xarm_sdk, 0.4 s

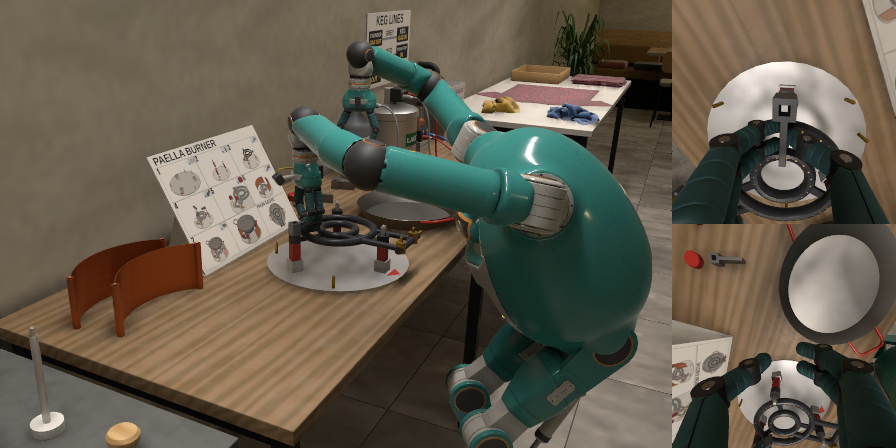R 386 -362 233, -1 -1 -100, -99 17 0, 27, tips 0 -23 145, 12 21 146, -12 21 146. L 524 -33 119, -2 4 -100, 48 -88 -5, 2, tips 0 9 144, 12 -9 146, -12 -9 146. Base. Camera 516 1416 650, -4 -94 -34, -100 4 1
right.set_servo_cartesian([385.7, -362.2, 232.6, 179.7, -0.4, -99.9])
right.set_gripper_position(179)
right.move_thumb(0.0, -22.5, 145.2)
right.move_index(11.5, 21.3, 146.4)
right.move_middle(-11.5, 21.2, 146.3)
left.set_servo_cartesian([523.7, -33.3, 118.6, -177.3, 0.0, 28.8])
left.set_gripper_position(11)
left.move_thumb(0.0, 9.4, 144.4)
left.move_index(11.5, -9.3, 145.9)
left.move_middle(-11.5, -9.2, 146.1)
base.move(0.0, 0.0, 0.0)

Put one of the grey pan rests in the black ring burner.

right.set_servo_cartesian([414.8, -418.4, 206.6, 179.6, -0.3, -124.2])
right.set_gripper_position(91)
right.move_thumb(0.0, -17.8, 144.6)
right.move_index(11.5, 18.0, 146.3)
right.move_middle(-11.5, 17.9, 146.1)
left.set_servo_cartesian([523.7, -33.5, 115.7, -177.0, 0.3, 28.7])
left.set_gripper_position(62)
left.move_thumb(0.0, 14.0, 144.3)
left.move_index(11.5, -13.9, 145.8)
left.move_middle(-11.5, -13.6, 145.7)
